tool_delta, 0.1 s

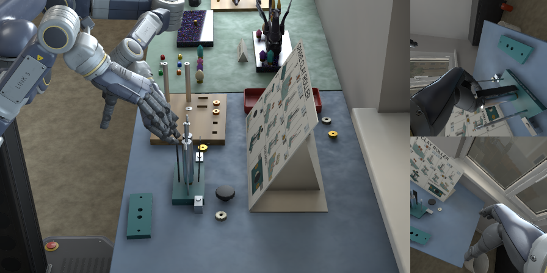R -155 713 1100, 0 100 0, 100 0 -1, 96, tips 15 -12 123, 21 106 124, 4 106 125, -13 107 122, -28 104 102. L -100 945 1389, 66 75 -5, 6 1 100, 7, tips 16 -31 124, 16 -61 126, 7 -45 62, -10 -43 56, -22 -42 51. Base. Camera 1100, -2 56 83, 100 3 0

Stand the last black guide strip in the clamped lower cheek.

R500500500 L503501503500500500493t501490497i502511497m500500500r500500500l500500500 B500500500
